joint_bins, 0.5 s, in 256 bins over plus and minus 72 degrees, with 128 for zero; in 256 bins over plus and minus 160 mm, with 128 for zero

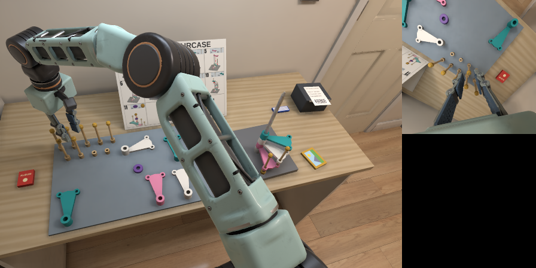R joints -1 64 40 57 -38 70 -3, 650 209 146, 0 0 -100, -63 78 0, 30. Torso joints 366. Base. Camera 62 152 770, 52 -37 -77, -47 -88 10

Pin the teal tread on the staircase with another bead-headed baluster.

127 131 126 129 127 124 128 55 128 128 128 128
